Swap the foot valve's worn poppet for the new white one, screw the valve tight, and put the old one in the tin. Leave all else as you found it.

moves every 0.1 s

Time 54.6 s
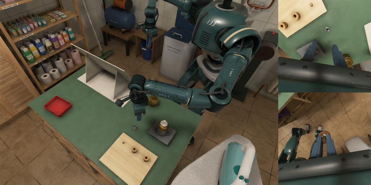C548 R520654498500600500449500586011e534595572 L500670366501600501482500598044e574619351

L482549503
L493549500
L499540499e499513505
L501527499
L501514500
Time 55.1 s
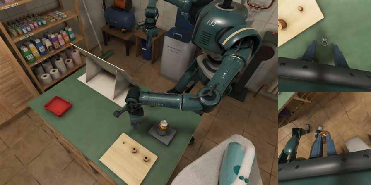C548 R520654498500600500449500586011e534595572 L496691366500600500482500598044e570627356

hold
L500501500
hold
L500501500500500500497
L500505500
L499511500500500500489
L499515500
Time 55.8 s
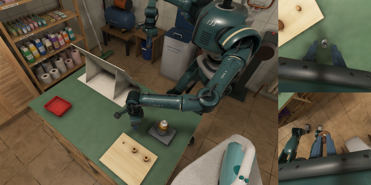C548 R520654498500600500449500586011e534595572 L496694366500600500482500598033e570629357

L500517500500500500497
L501515500
L500511500
L500506500
hold
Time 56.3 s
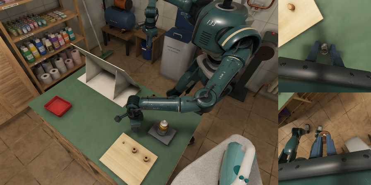C548 R520654498500600500449500586011e534595572 L496701366500600500482500598030e570632359

L500500499500500500485
hold
hold
L500500500
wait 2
L500490500
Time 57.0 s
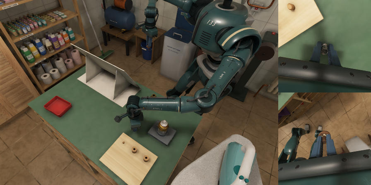C548 R520654498500600500449500586011e534595572 L496701366500600500482500598019e570632359

L500477500
L499461500
L500450500
L502444499e502475490
L508444498
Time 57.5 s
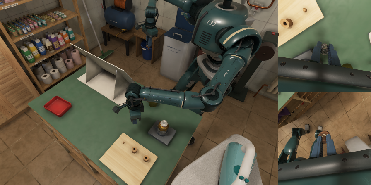C548 R520655498500600500449500586011e534595572 L496678366499600500482500598019e571623354

L523452496
L538463493
L550479490
L557492490
L556501491
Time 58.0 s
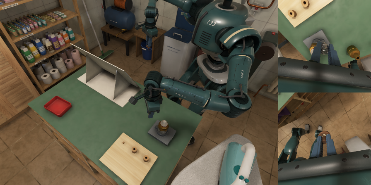C548 R520654498500600500449500586011e534595572 L518661362499600499482501598019e591616342

L549506492
L532513494
L514518498
L504513499
hold
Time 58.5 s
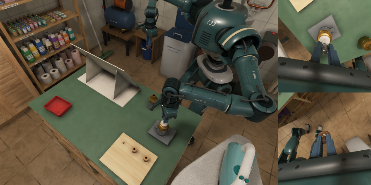C548 R520654498500600500449500586011e534595572 L533667359500600500482500598019e605615338

hold
hold
L500501501
L500504501
L501506501
L500506501
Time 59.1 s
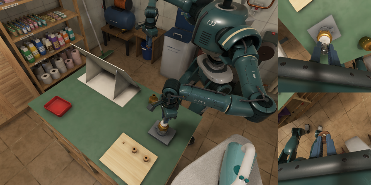C548 R520654498500600500449500586011e534595572 L533668359500600500482500598019e605615338

L500505500
L500505500
L500506500
L501506500
L501507500
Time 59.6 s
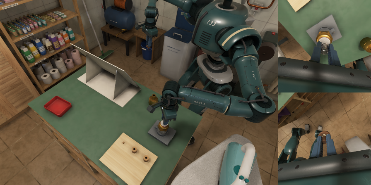C548 R520654498500600500449500586011e534595572 L533671359500600499482500598019e605616338

L500506500
L500506500
L500505500
L500505500
hold
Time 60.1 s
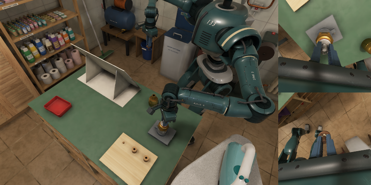C548 R520654498500600500449500586011e534595572 L533674359500600500482500598019e605617338

hold
L500500501500500500515
hold
hold
hold
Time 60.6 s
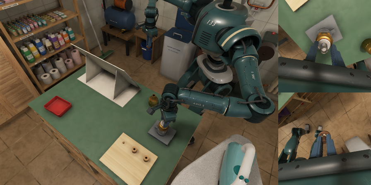C548 R520654498500600500449500586011e534595572 L533675359500600499482500598034e605617338

L500500499500500500503
L500493499e500494499
L500483500500500500507
L498473507
L496467518500500500508
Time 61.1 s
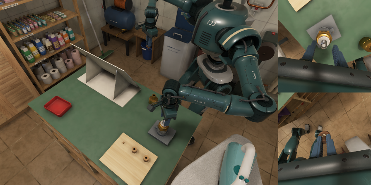C548 R520654498500600500449500586011e534595572 L533668360499600499482500598044e605614338

L493474534
L491489548500500499508
L489499556
L488500557500500500508
L489501557e461507517
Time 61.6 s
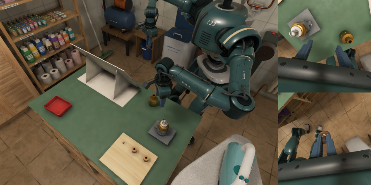C548 R520654498500600500449500586011e534595572 L528661386500600499482501598068e588618343

L490504557501500500509e460507521
L491515549e467511521
L493530535500500500503
L497534520
L499527508501500501500
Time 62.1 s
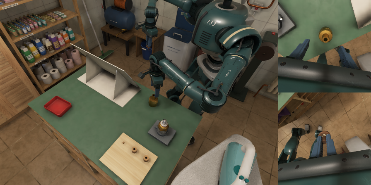C548 R520655498500600500449500586011e534595572 L524672409501600499482501598080e573624353

L500516502
hold
L500501499
hold
L500500500500500500503
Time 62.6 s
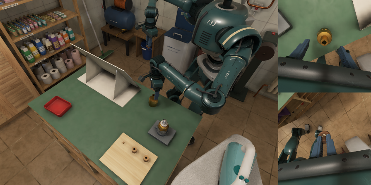C548 R520654498500600500449500586011e534595572 L524676409500600500482500598080e574626353

L500505500
L500513499500500500494
L500522499
L500529500500500500492
L501532500
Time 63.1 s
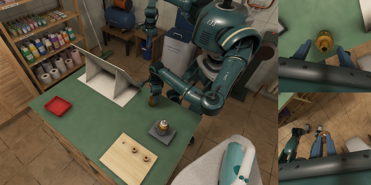C548 R520654498500600500449500586011e534595572 L524687409500600500482500598070e575630354

L501532500
L500528500
L500521500
L500513500
L500505500500500500503
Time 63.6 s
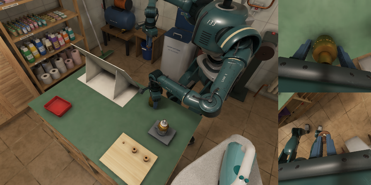C548 R520654498500600500449500586011e534595572 L524699409500600500481500598071e576635356

hold
L500499500500500500494
L500500500500500500471
L500500500
hold
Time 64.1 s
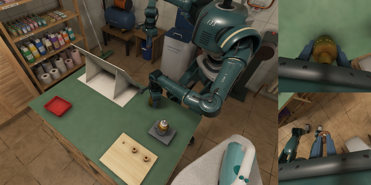C548 R520654498500600500449500586011e534595572 L524699409500600500481500598055e576636356

hold
hold
hold
L500489500500496500500
L500476500500490500500e498489496
L499460500500479500500
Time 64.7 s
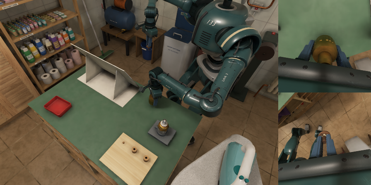C548 R520655498500600500449500586011e534595572 L524694409500600500474500597055e576633355

L499448500500467500500
L499442497499459500500
L501443491499455500500
L504451478500451500500e509480487
L506462463500448500500
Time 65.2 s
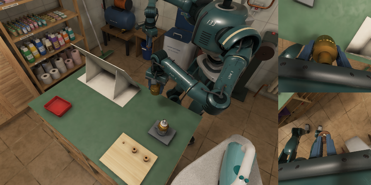C548 R520655498500600500449500586011e534595572 L525664402500600500409500541055e576624351

L509478451500451500500
L511491444500455500500
L511497441499457500500
L511498442499458500500
L510500445499460500500
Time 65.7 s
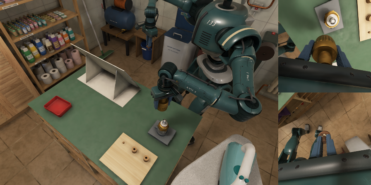C548 R520654498500600500449500586011e534595572 L531660371500600500409500458055e596618341

L509502451499464500500
L507508468500472500500
L503512485500480501500
L501508496499489500500
hold
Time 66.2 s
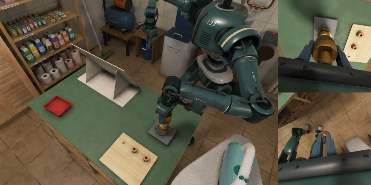C548 R520654498500600500449500586011e534595572 L533664359500600500434500425055e605617338

L500499501
L500499500
L500501500500500500500
L500509500500496500500
L501518501500492500500
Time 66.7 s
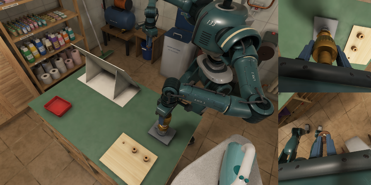C548 R520654498500600500449500586011e534595572 L533667359500600500437500423055e605618339

L501521501500492500500e502501500
L500520500500492500500
L500515500500495501500
L501511501500501500500
L500505500500515500500
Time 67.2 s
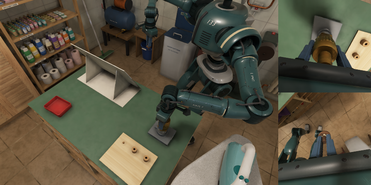C548 R520654498500600500449500586011e534595572 L533676359500600500441500420055e605619339

L500501500500529500500
L500501500500543500500
L500501500500553500500
L500501500500556500500
L500501500500557499500
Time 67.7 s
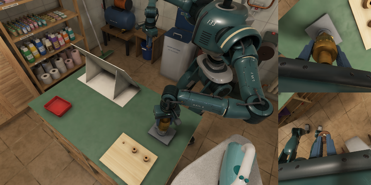C548 R520654498500600500449500586011e534595572 L533677359499600499400499498055e605619339

L500501500500557499500
L500501500501557499500e500496499
L500501500501557499500
L500501500500557499500
L499501500500557499500
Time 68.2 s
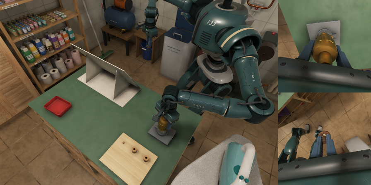C548 R520654498500600500449500586011e534595572 L533677359499600500453499588055e606618338

L499501500500557499500
L499501500500557499500
L499501500500557499500
L499501500500557500500
L499501500500557500500e498497500
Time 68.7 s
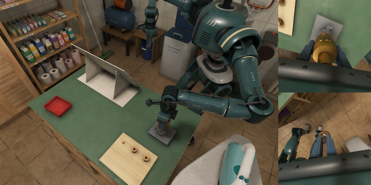C548 R520654498500600500449500586011e534595572 L533677359500600500547500588055e605618339

L499501501500557500500
L499501501500557500500
L499501501500557500500
L500501501501557500500
L500501501501557499500
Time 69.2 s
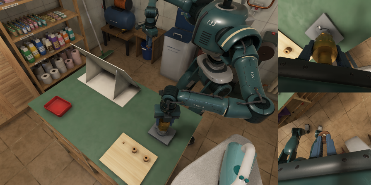C548 R520655498500600500449500586011e534595572 L533677359499600500599501487055e605617338

L500501501500557499500
L500501501500557499500
L500501501500557499500e498498500
L500501501500557499500
L500501501500556499500
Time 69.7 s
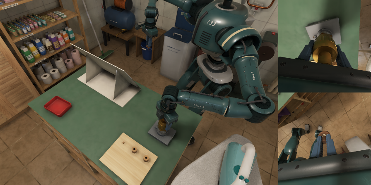C548 R520654498500600500449500586011e534595572 L533677359499600500534500406055e605617338

L501501501500548499500
L501501500500536499500
L501501500500520499500
hold
L500501500499501499500
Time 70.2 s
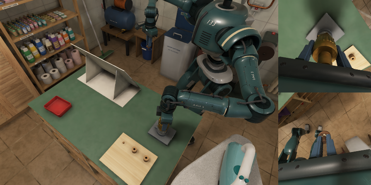C548 R520654498500600500449500586011e534595572 L533677359499600500490500401055e605617338

hold
hold
L500499500500500500500
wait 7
L500499500500498500514
L500501500499485500510
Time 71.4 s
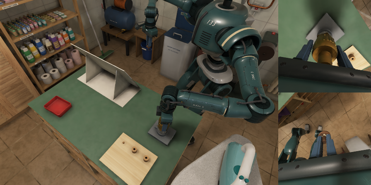C548 R520654498500600500449500586011e534595572 L533677359499600500494500400065e605617338

L501502500499470500500
L501502500500457500500
L500501500500448500500
L500500500500444500500
L500500500500443500500
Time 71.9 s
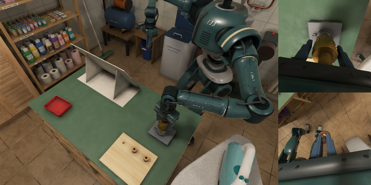C548 R520654498500600500449500586011e534595572 L533677359500600500575500434065e605618339

L500500500500443500500
L500500500499443500500
L500500500499443500500e499499500
L500500500500443500500
L500500500500443500500
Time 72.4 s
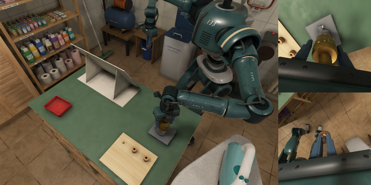C548 R520654498500600500449500586011e534595572 L533677359500600500596500527065e605618339

L500500500500443500500
L500500500499443500500
L500500500499443500500
L500500501500443501500e499498500
L500500500500443501500
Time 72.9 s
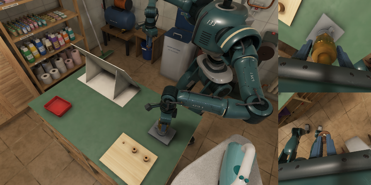C548 R520654498500600500449500586011e534595572 L533677359500600500520500598065e605619339

L500500500500443500500
L500500500500443500500
L500500500499443500500
L500500500499443500500
L500500500500443501500
